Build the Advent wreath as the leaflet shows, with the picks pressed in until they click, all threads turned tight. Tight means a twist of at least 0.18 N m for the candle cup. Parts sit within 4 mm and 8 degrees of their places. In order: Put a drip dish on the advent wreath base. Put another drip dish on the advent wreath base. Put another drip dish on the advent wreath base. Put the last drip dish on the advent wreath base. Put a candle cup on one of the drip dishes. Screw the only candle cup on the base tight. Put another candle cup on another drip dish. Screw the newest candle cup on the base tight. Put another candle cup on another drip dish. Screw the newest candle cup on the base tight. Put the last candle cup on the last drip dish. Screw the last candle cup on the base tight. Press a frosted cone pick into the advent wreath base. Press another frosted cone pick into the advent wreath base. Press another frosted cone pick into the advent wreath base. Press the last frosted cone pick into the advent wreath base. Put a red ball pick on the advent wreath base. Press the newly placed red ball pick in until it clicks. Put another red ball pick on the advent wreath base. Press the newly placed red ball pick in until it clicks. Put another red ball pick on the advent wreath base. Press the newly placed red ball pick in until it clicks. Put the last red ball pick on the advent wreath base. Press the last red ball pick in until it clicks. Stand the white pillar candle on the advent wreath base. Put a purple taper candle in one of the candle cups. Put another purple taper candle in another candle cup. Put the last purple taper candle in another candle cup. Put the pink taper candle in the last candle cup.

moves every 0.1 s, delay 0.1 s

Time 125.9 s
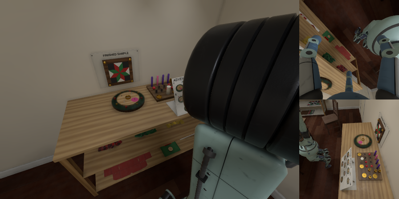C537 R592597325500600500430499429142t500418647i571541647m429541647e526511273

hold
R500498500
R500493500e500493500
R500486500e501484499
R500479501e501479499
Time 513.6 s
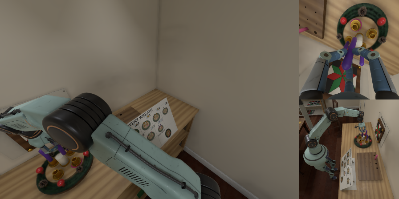C537 R378634327497597525419512443015t500486646i515508646m487508646e461549292

R478520461499511500500
R486529475499505500500
R493529489
R498523497500500501500
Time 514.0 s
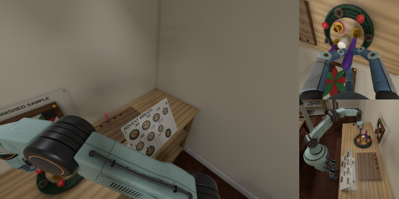C537 R371643315501597524413513452015t500486646i515509646m486508646e454558287

R500513500
R501505500
hold
hold
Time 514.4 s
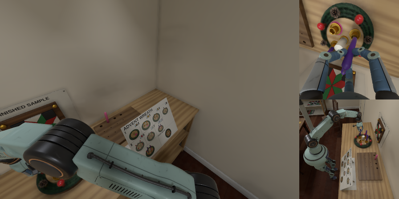C537 R371648315500597524413512452015t500486646i515509646m486508646e453560287

hold
R502500502
R503500503
R503501502
R501502500
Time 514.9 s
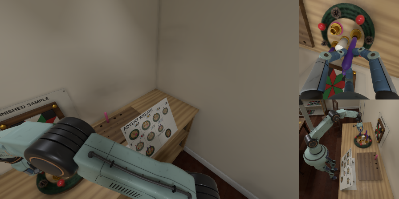C537 R372648316500597524413512452015t500486646i515508646m486508646e453559287

R500502500
R499502500
R500502500
R500502500
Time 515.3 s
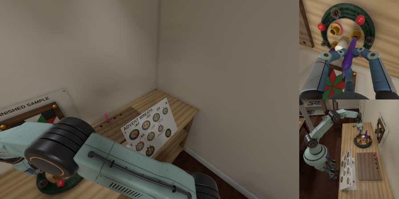C537 R372649316500597524413512452015t500486646i515508646m486508646e453559287

R500502500
R500502500
R500502500
hold
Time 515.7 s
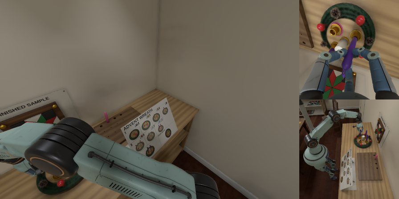C537 R372650316500597524413512452015t500486646i515509646m486508646e453560287

R500501500
R500502500
R500504500
R500505500
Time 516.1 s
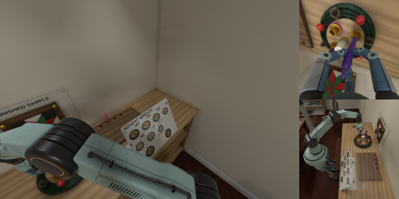C537 R372651316500597524413512452015t500486646i515508646m486508646e453560287

R500506500
R500506500
R500505500
R500505500
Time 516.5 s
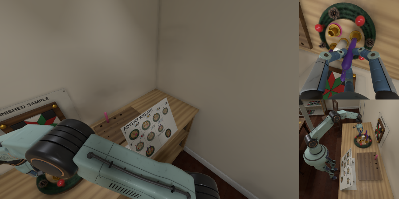C537 R372653316500597524413512452015t500486646i515509646m486508646e452561287

R500505500i485492492m515492492
R500506500
R500506500
R500505500
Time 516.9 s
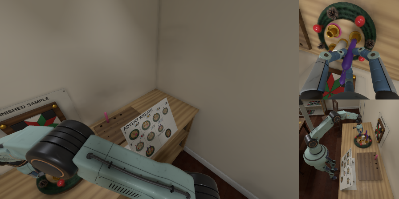C537 R372655316500597524413512452015t500486646i515508646m486508646e452562287

R500500500
hold
hold
hold
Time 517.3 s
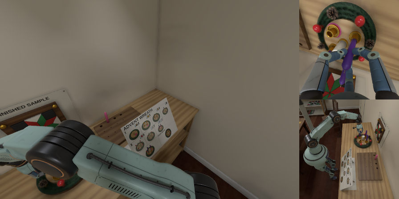C537 R372655316500597524413512452015t500486646i515508646m487508646e452562287

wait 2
Rt500507497i490495496m509494496
Rt500501499i498499499m502499499
Rt500498500i501501500m499501500
Rt500496500i503502500m497502500
Rt500491500i506504500m494504500
Rt500491500i507504500m493504500
Rt500494500i504502500m496502500
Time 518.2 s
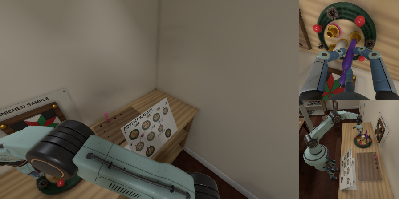C537 R372655316500597524413512452023t500482647i518510646m483510647e452562287

Ri501500500
R500496500i499499500
R501487500t500501500
R501476501i499500500
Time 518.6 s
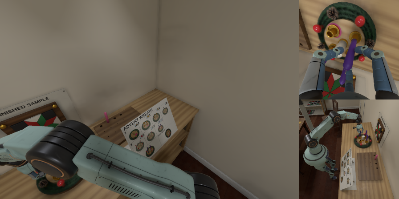C537 R372655316500597524413512452033t500476647i522512646m479512647e452562287

R501465503
R503463506500499499500
R505471512500498499500
R508484520500497500500
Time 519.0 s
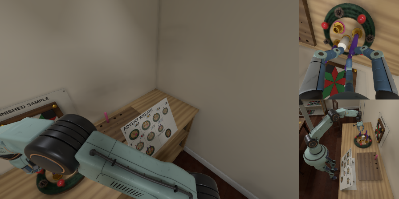C537 R373642317500597524414512451032t500477647i521512646m479512647e455556287

R511495530500497500500
R515502540501496500500
R519505549501495500500
R521505554501494500500
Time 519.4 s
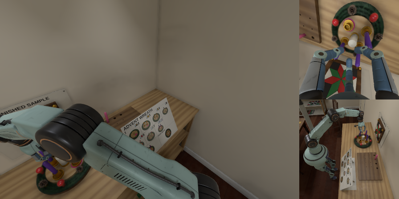C537 R378638333498597525417513446032t500477647i521512646m479512647e460552296

R522505556502494501500
R522505557502494501500
R522506555502494501500
R522506555502494501500
